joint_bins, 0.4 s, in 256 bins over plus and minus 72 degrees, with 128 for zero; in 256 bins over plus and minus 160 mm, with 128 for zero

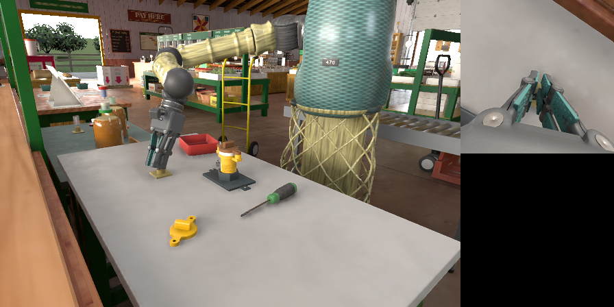R joints 65 58 102 106 -126 -72 61, 796 -336 44, 41 -6 -91, -16 -99 0, 9. Torso joints 702. Camera 1374 209 331, -84 -45 -32, -48 88 2

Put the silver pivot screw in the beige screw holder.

128 128 128 128 128 128 128 46 128
